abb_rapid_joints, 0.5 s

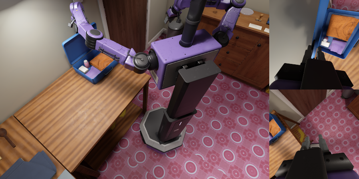R joints 120 54 79 125 -65 -91 96, 480 -138 399, 45 10 -89, 8 -99 -7, 31. L joints 115 49 58 50 -56 -86 -32, 663 536 370, 30 21 -93, -77 -52 -37, 20. Torso joints 839. Base. Camera -470 455 1085, 53 -16 -83, -34 -94 -3
T_ROB_R: MoveAbsJ [119.8,53.6,78.9,124.7,-65.1,-91.1,95.6], vmax, fine, tool0;
T_ROB_R: g_MoveTo 31.3;
T_ROB_L: MoveAbsJ [114.8,48.6,58.1,50.0,-56.1,-86.4,-32.3], vmax, fine, tool0;
T_ROB_L: g_MoveTo 20.0;
Set_torso [839.4];
Set_base [0.0,0.0,0.0];

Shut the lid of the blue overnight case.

T_ROB_R: MoveAbsJ [119.8,53.5,78.9,124.7,-65.1,-91.1,95.7], vmax, fine, tool0;
T_ROB_L: MoveAbsJ [125.3,62.6,52.1,80.0,-71.3,-81.3,-16.6], vmax, fine, tool0;
T_ROB_L: g_MoveTo 14.0;
